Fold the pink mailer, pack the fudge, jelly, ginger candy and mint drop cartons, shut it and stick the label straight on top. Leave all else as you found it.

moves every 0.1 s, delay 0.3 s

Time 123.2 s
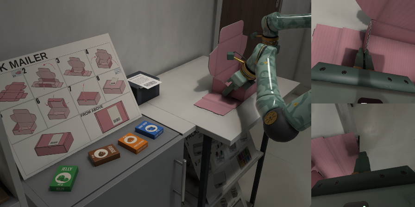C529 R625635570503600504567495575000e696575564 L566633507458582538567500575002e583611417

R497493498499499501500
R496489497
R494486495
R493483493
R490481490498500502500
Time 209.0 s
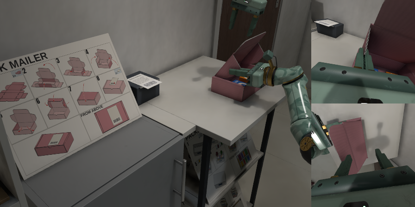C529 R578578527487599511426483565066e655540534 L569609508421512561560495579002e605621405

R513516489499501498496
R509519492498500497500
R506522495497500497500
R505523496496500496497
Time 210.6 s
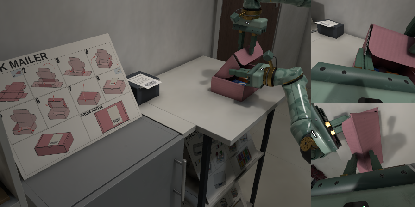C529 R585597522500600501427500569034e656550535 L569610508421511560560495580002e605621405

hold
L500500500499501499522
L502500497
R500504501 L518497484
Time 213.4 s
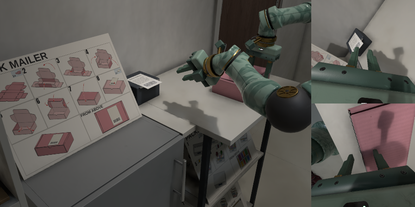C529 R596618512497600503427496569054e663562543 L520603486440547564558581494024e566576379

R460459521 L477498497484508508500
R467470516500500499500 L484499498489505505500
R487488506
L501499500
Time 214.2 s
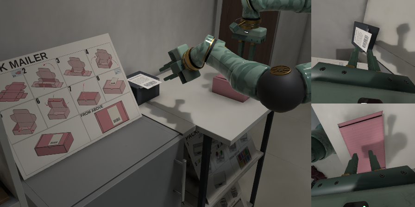C529 R584604518500600500427500569030e655554534 L506603486441557557541582460024e562568385

hold
hold
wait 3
R516509504499499500470 L498507501505500506500
R529520506499498500500 L496515503510499511500
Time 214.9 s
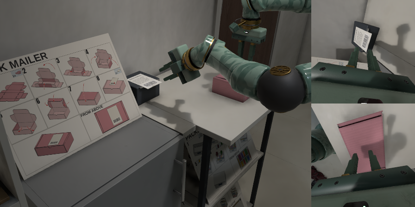C529 R584604518500600501427500569030e655554534 L506603485441557557542582460024e562568385

R526525499500498500500 L497519505512500512500
R515523488 L497518505512500513500
R506519487 L496518503512500513500
R503516494 L497517503512500512500e517537505
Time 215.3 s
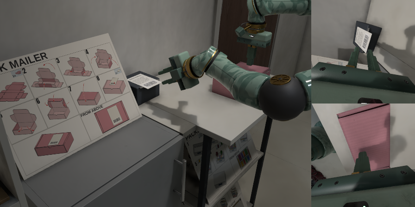C529 R591609520500600500426500567000e660557540 L505607486436546561534589468024e564572384

R502513498 L493514508510500510500e515532512
R502512499 L489510512507500507500
R501510500 L487506513
R501508500 L488502511
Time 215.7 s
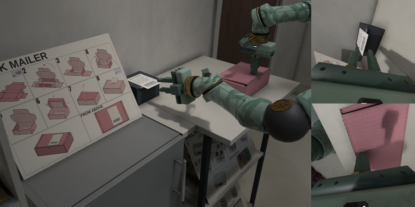C529 R593617516500600500426500567000e662562541 L503614488430524567517597484024e569586385

R501507500 L492500508
R501508500 L496501504
hold
L499500501500500501500
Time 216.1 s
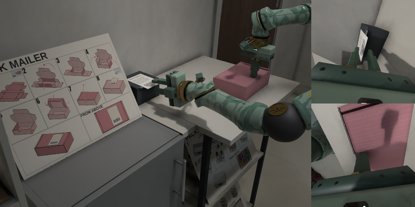C529 R594619516499600501426499567000e662564541 L498616493429518568513598488024e572592393

hold
hold
hold
hold
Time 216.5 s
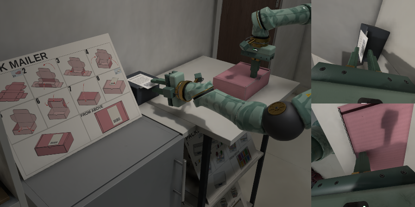C529 R594619516499600501426499567000e662564541 L497617494429517568512598488024e572593395

hold
L499500501
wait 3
R501500500 L500500500500500500476
R501492503
R499479515 L500499500
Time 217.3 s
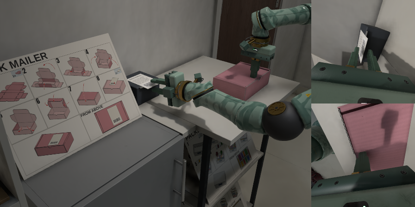C529 R594619516499600501426499567000e662564541 L497617494429517568512599488024e572593395

R497470530
R496476542
R498485548
R500490550
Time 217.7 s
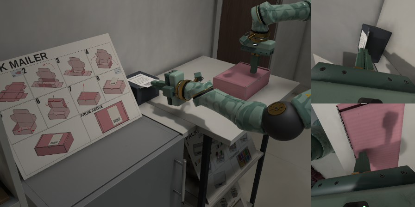C529 R594614520500600500426500567000e662561542 L497615494429516568512599489000e572593395

R501492547
R500495530
R500498511
hold
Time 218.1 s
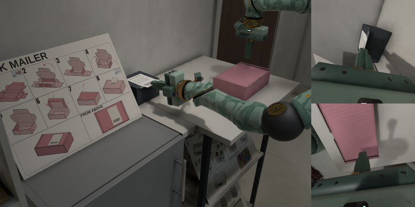C529 R593607540500600500426500567000e665557545 L497615494429516568511599489000e572593395

hold
L501500499
L501496499
L503490497
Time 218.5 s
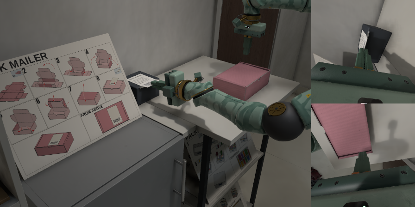C529 R593606545500600500426500567000e665557546 L497615494429516568511599489000e572593395

L506482495
L515475489
L526471485
L537477492
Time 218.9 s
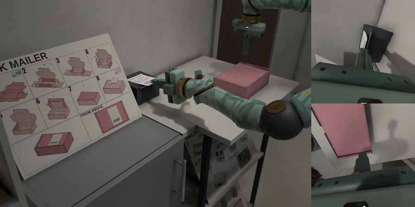C529 R593607545500600500426500567000e666557546 L498613494429517568512599488000e571591394

L545486504
L548494514500499500500e504508502
L548497517
L549499517
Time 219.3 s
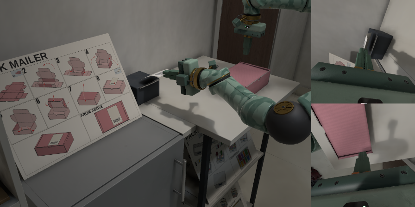C529 R593606545500600500426500567000e665557546 L510603490429517568512598488000e570587383

L549498517
L549499517
L549499517
L549499517
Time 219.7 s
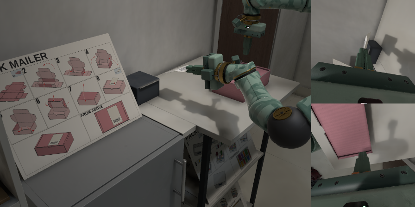C529 R593607545500600500426500567000e665557546 L530602496428518567513598488000e572591386

L548498517e516520526
L548498517e518519527
L548499517e521520529
L549499517501499500500e524520530
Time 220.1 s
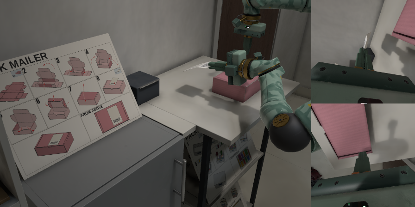C529 R593607545500600500426500567000e665557546 L551601504428518567513598488000e577600394

L549499517e527518531
L549498516
L547499516
L544506515
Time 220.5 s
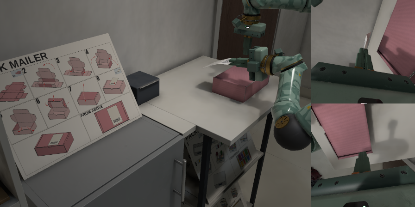C529 R593607545500600500426500567000e665557546 L571601511428517567513599489000e586609406

L538511513
L523509507
L509503502500500500500
hold
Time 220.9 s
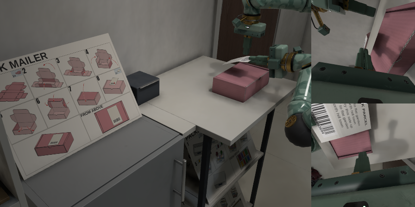C529 R593607545500600500426500567000e665557545 L588601517427517567513599489000e599615418

hold
L498507500
R500500499 L498514500e497499497
R493501493 L500517498500499500500e498500496
